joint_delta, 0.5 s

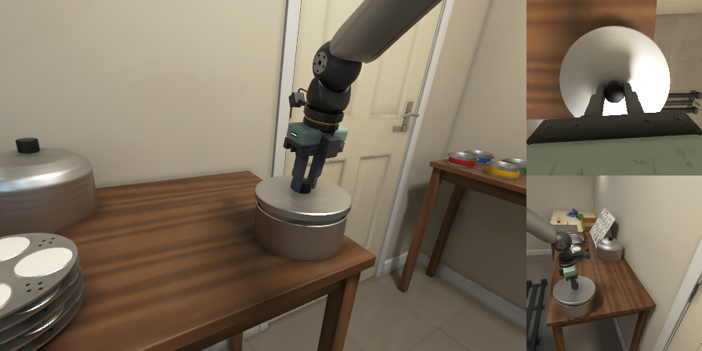R joints -13 9 -12 119 3 42 -4, 481 18 118, 18 1 -98, 6 -100 0, 31. Torso joints 432. Camera 96 353 306, 80 -50 -33, -50 -86 7

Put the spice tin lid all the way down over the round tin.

R503513502510505477495490
